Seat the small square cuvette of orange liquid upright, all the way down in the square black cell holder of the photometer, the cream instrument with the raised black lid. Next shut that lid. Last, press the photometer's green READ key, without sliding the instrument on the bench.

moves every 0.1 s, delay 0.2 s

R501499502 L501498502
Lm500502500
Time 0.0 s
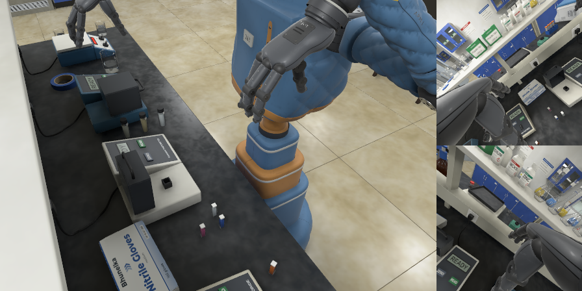C543 R420590455500600500412500452096t517487622i529606624m506607625r482607621e443573539 L522579370500600500588500548096t517513622i529394623m506393625r482393621e604580380

Lm500519499r501511501
L500499502m500544486r504542495
Li500501500m500556464r505563468
Lm500543457r504552450
Lm500519468r501525456
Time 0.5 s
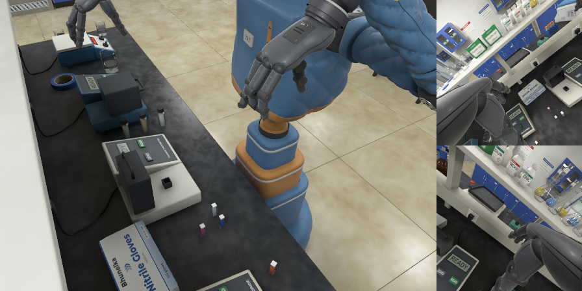C543 R420590455500600500412500452096t517487622i529606624m506607625r482607621e443573539 L522579370500600500587500548086t517513622i529394623m506426618r485421620e604580380

Lm500505486
Lm500501494r500501493
Li500501501m500500495r500500495
L502507498500498500500t500494502i499511502
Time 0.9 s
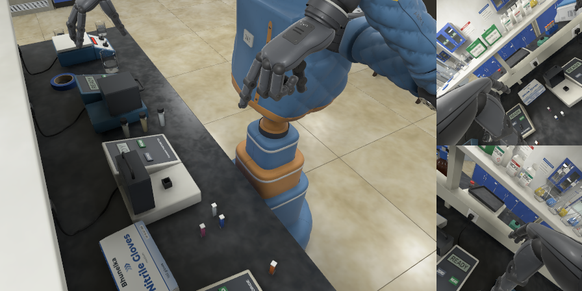C543 R420590455500600500412500452096t517487622i529606624m506607625r482607621e443573539 L522579370500600500587500548071t517513622i529395624m506456579r487460571e604580380

L504520494500494500500t500489502i498517502m500500498
L506532490500490500500t500488501
L507540487499488501500t500488500i499510499
L507544485499487501500t500490499i499509499
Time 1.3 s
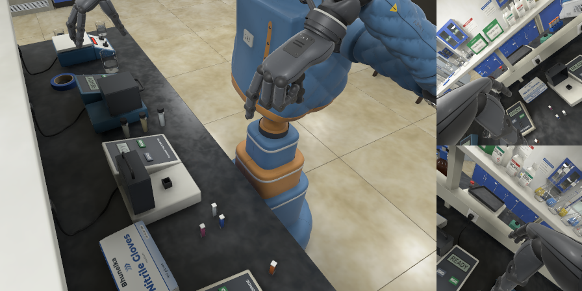C543 R420590455500600500412500452096t517487622i529606624m506607625r482607621e443573539 L523588367500600500583500556053t517503624i527410626m506456575r487460567e609581382

L508546485500487500500t500488500i499510500
L508547484500487500500t500487500i499512500
L507548484499486501500t500488500i499512500
L507548484499486501500t500490500i500505500
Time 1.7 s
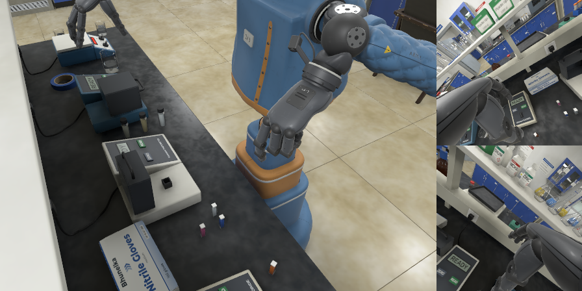C543 R420590455500600500412500452096t517487622i529606624m506607625r482607621e443573539 L527608359500600500570500571034t517489624i526422625m506456575r487460567e619582386

L507548485500486500500t500492500i500504500
L507549486500486500500t500501500i500505499
L506549487499487501500t501491498i499516496m500500498r500500498
L506549489499487501500t500498500i500501500m500500501r500499500
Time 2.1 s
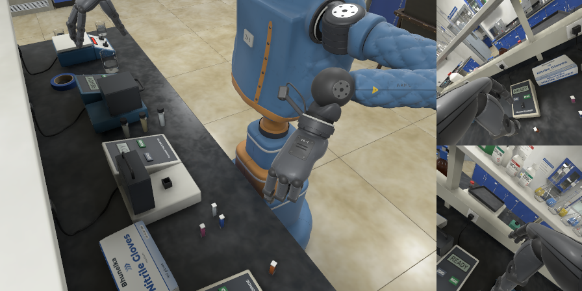C543 R420590455500600500412500452096t517487622i529606624m506607625r482607621e443573539 L529628353500600500556500583020t517480624i526429625m506456575r487460567e621582388

L506549490499487500500t500492499i500504499m500500499r500500499
L504547492499488500500t499501501i501492502m500500501r500500501
L503543494500489500500
L502538497500490500500
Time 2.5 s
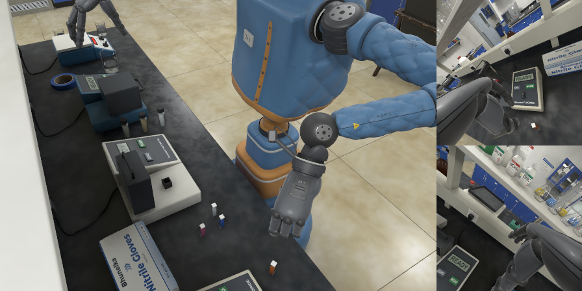C543 R420590455500600500412500452096t517487622i529606624m506607625r482607621e443573539 L531653347499600499537501593012t517474623i525436624m506456574r487460566e617585385

L501532500499492500500
L501526501499494500500
L501519502500496501500
L501511502500497501500
